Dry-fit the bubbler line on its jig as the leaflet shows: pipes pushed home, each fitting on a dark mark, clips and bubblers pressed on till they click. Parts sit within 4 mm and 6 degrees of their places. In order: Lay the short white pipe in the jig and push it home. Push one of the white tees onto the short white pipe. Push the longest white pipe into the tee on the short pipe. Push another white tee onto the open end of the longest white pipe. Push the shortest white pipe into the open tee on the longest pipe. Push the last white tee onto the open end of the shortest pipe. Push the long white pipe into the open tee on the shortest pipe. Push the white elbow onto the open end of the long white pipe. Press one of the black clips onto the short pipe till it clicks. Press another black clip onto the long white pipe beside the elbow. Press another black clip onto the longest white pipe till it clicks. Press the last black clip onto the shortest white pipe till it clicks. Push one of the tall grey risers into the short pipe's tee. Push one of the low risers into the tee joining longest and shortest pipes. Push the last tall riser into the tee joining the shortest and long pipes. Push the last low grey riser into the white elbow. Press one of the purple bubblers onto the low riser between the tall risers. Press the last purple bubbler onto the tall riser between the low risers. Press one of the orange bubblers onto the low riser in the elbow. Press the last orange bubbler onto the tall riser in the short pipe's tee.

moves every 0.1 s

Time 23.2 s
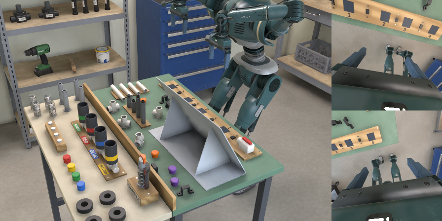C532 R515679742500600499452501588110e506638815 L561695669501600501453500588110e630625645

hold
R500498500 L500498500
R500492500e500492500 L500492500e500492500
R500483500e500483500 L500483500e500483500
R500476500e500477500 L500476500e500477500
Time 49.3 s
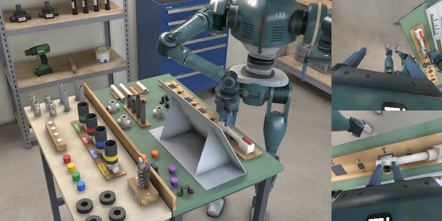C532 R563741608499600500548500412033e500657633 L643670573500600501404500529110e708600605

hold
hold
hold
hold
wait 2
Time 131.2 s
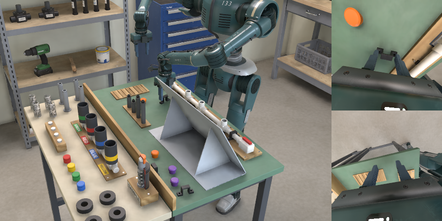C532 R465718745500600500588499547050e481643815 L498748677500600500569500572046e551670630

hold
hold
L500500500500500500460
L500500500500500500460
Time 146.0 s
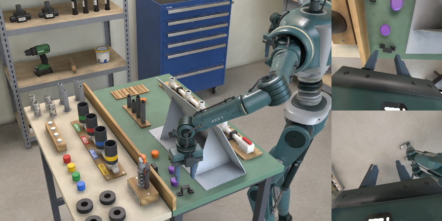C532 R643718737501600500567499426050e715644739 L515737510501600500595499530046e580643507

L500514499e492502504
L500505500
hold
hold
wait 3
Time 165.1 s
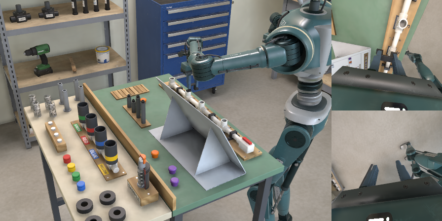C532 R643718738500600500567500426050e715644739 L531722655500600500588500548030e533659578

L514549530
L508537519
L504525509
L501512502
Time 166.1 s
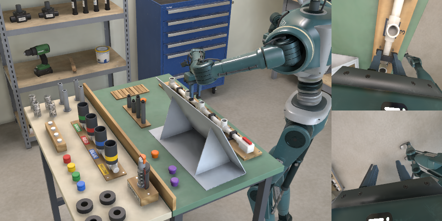C532 R643718737501600500567499426050e715644739 L535737662500600500588500547030e536668588

L500504501
L499509501499500500500
L500514501
L500515500
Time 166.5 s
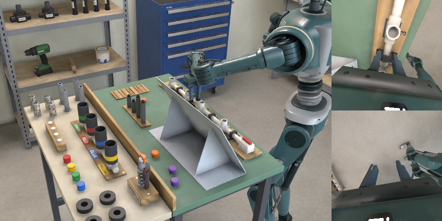C532 R643718737501600500567499426050e715644739 L535741663500600499588500547030e537670590

L500515500
L500513500
L499512500
L500513500
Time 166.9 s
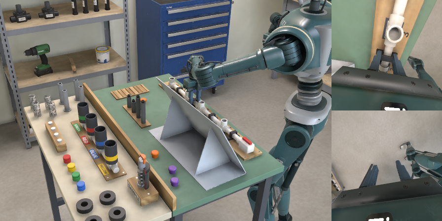C532 R643718737500600500567500426050e715644739 L534746663500600500588500547030e538672590

L500511500
L501510500
L501511500
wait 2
L501506500
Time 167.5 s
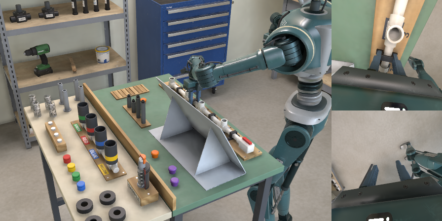C532 R643718737500600500567500426050e715644739 L534746663500600500588500547030e538673590

L501502500
L501500500
L501498500e499495502
hold
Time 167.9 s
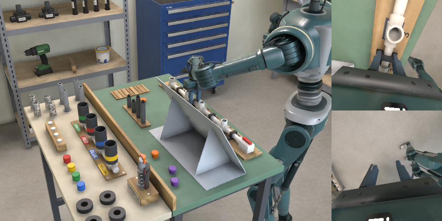C532 R643718737500600500567499426050e715644739 L534746663500600500588500547030e538672590

hold
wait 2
L501499500
L501500500499500500516
hold
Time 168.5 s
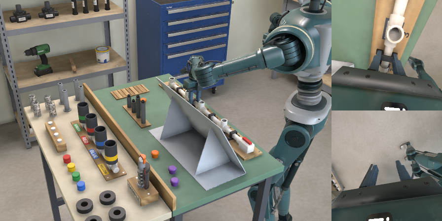C532 R643718737501600500567499426050e715644739 L534746663500600500588500547030e538672590

hold
hold
hold
hold
hold
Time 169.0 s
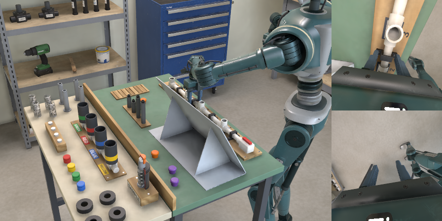C532 R643718737501600500567499426050e715644739 L535746663500600499588501547046e538672591

L499490500500500500496
L497481499501498500500
L487474496502493501500
L476473491504487503500
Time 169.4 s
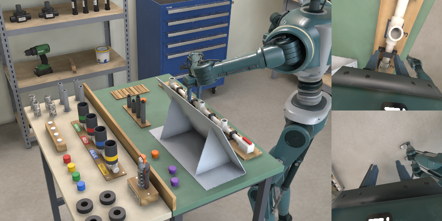C532 R643718737500600500567499426050e715644739 L532740662499600500586500551042e536669588

L459475486507478505500
L446479481508471507500
L439482477508469508500
L437482476507470509500e497489478
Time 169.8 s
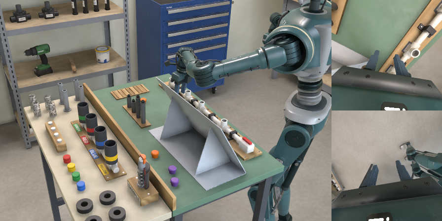C532 R643718737500600500567499426050e715644739 L512730655488599508561500579042e535665578

L436479475506471510500e497488484
L438476476504474509500e497487492
L440473476503477508500
L441472476502479508500
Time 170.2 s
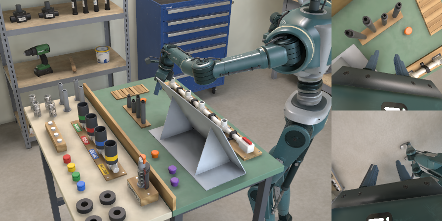C532 R643718737500600500567500426050e715644739 L486720645473596508527500596042e533660573

L446477477501482507500
L454485481501485506500
L469497487500490505500
L484506494500494503500
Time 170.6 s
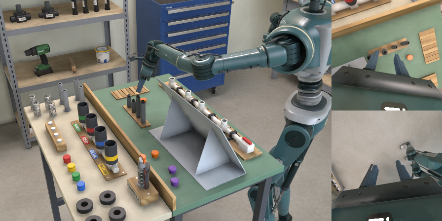C532 R643718737501600500567499426050e715644739 L466714637464593502505500600042e532657577

L494507498
hold
hold
hold
hold
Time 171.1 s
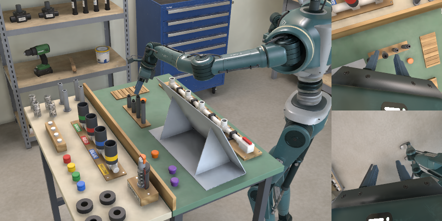C532 R643718737501600500567499426050e715644739 L465716636463593501503500600042e533658578

hold
hold
L500508500
L500518500
L501527500
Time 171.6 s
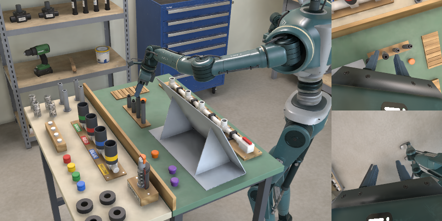C532 R643718737500600500567499426050e715644739 L465719636463593501503500600042e533659578

L501530500
L500526499e502508504
L500519500
L500509500
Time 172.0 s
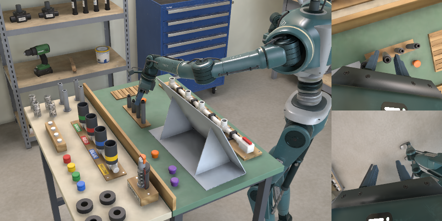C532 R643718737501600500567499426050e715644739 L465730636463593501503500600042e534663580

hold
hold
L500500499500500500460
L500500500500500500460
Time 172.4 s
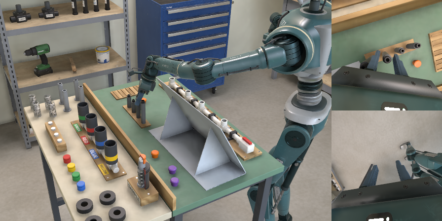C532 R643718737500600500567499426050e715644739 L465730636463593501503500600032e534663580

L500500500500500500463
hold
hold
hold
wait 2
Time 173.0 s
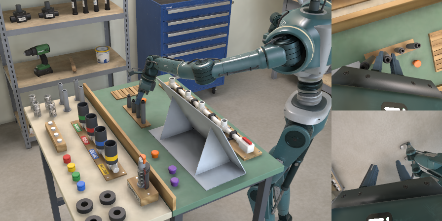C532 R643718737501600500567499426050e715644739 L465730636463593501503500600020e534664580

L500489500
L500477500500501500500
L502465501500504500500
L506462502500508500500
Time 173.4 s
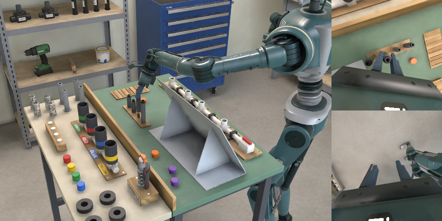C532 R643718737501600500567499426050e715644739 L466720636463593503507500600020e533660578

L512464504500517500500
L518470506499527500500
L525477508499536500500e501490474
L529482509500542499500e503491473
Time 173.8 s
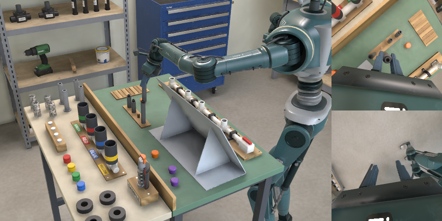C532 R643718737501600500567499426050e715644739 L474708639466593517547501588020e533655568

L533488509500545499500e504494475
L534491508500545499500
L537494505500545500500
L540495501500546500500
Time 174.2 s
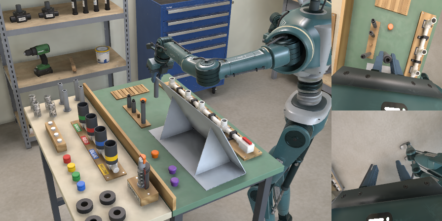C532 R643718737501600500567499426050e715644739 L489705641484593534591501542020e535654558

L544497496499546499500
L548497492499546499500
L551498487500545499500e507496480
L554499482500545499500
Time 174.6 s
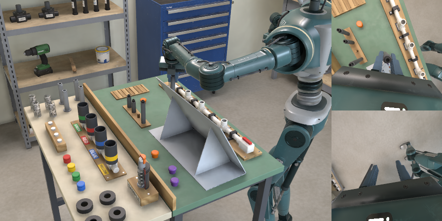C532 R643718738500600500567499426050e715644739 L510703637508593536597501477020e537654551

L558499476499546500500
L561501472499545500500
L563501468499545499500
L565503465499545499500
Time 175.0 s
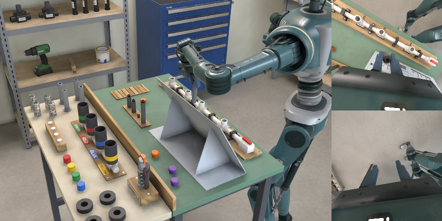C532 R643718737501600500567499426050e715644739 L535703625528593524563501422020e542653541

L564505465499545499500
L562508465499543499500
L552512469499537499500e507499490
L542516475499530499500e504500495
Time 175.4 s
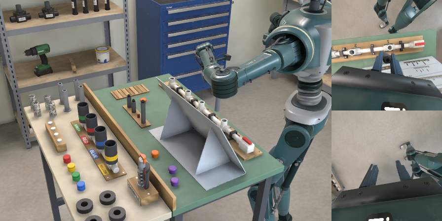C532 R643718737500600500567499426050e715644739 L559707611537593504510500401020e546653535

L527517484499519500500
L514516491499510500500
L505510497
L501504499500501500500
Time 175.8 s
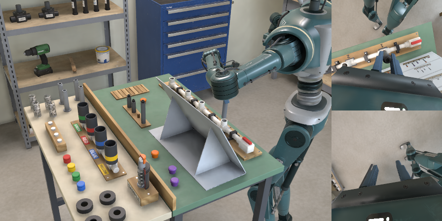C532 R643718737501600500567499426050e715644739 L565712608537593498497500400020e546654534

L500501500
hold
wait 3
L501503501
L503508501
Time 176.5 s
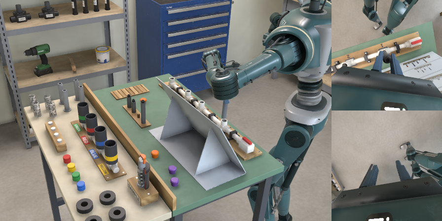C532 R643718737500600500567499426050e715644739 L565713608537593499497500400020e546654534

L503512501
L501514500
L500515500
L500514499
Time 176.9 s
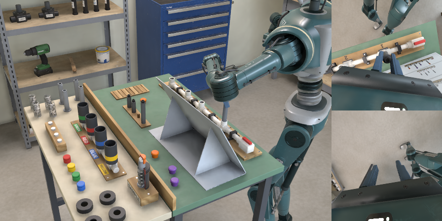C532 R643718737501600500567499426050e715644739 L566718608537593498497500400020e546656535

L500512500
L500509500
hold
hold
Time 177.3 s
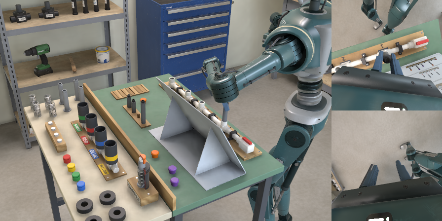C532 R643718737500600500567499426050e715644739 L566722608537593499497500400020e546657535

hold
L500501500
L500500500500500500522
hold
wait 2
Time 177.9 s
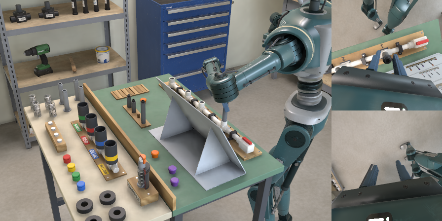C532 R643718737501600500567499426050e715644739 L566722608537593499497500400038e546657535

hold
hold
hold
hold
L500489500
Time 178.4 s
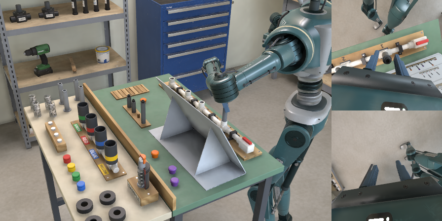C532 R643718737500600500567499426050e715644739 L566722608537593499497500400042e546657535

L499478500500499500500
L498470500500495500500
L495469500500489500500
L489474501500477502500
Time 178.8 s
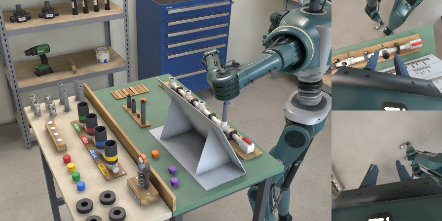C532 R643718737501600500567499426050e715644739 L565710608537593502505500400042e547653533

L484482501499465503500
L480490501499458503500
L479495501499457502500
L480500502499457502500
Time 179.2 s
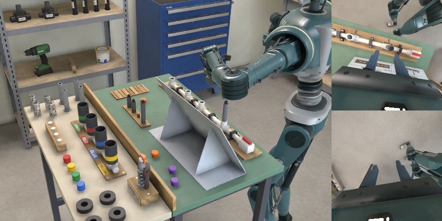C532 R643718737500600500567499426050e715644739 L558705609529594516550499414042e553648525

L482504503498457502500
L485508504497456502500
L487511506497456502500
L489515508497457502500
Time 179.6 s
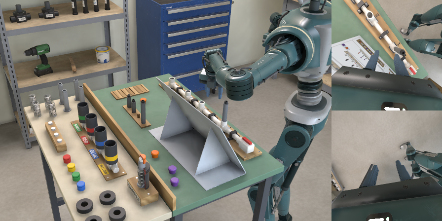C532 R643718737501600500567499426050e715644739 L551707610512596526592499460042e556648522

L491519510497456501500e490508510
L494523511498456500500e487511516
L496524512498456500500
L498525512497458499500
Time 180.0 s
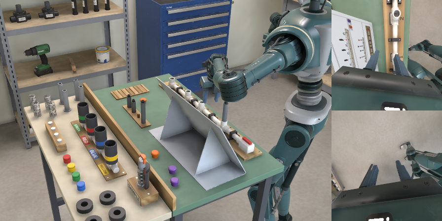C532 R643718737500600500567500426050e715644739 L547717615493597523596500529042e551653528

L499523511498462499500
L499517508499471499500
L500510505499482499500
L500505502499491500500
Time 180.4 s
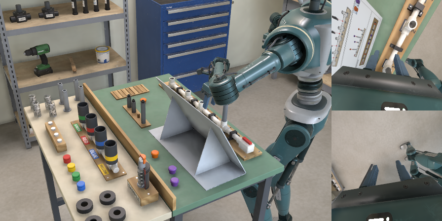C532 R643718737501600500567499426050e715644739 L547725619486598515575500566042e547660536

hold
hold
hold
B502500495
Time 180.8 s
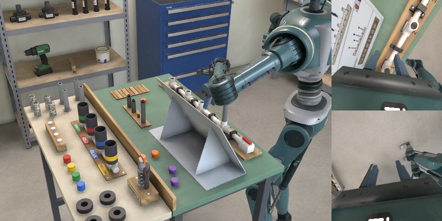C532 R643718737501600500567499426050e715644739 L547725619486598515573501568042e546661537

B509499482
B519499464
B527498448
B531498439
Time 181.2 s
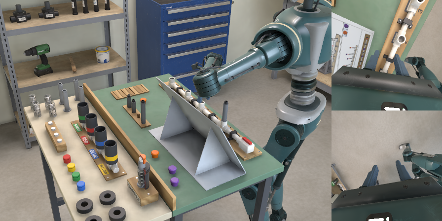C532 R650718742501600500558500419050e720644737 L541725636488598516581500559042e534661551

B531498439
B527498446
B520499461
B511499479
